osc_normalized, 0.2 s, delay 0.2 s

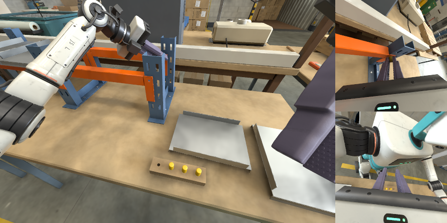R 190 -146 263, -43 56 -71, 36 83 44, 32. L 677 -55 178, 35 -74 -58, -24 -67 70, 12. Base. Head -7 43. Camera 151 -10 370, 73 -9 -68, -12 -99 0

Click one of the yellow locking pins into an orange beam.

[0.000, 0.000, 0.000, 0.000, 0.000, 0.000, 0.50, -0.007, 0.002, 0.000, 0.000, 0.000, 0.000, 1.00, 0.000, 0.000, 0.000, 0.000, 0.000]
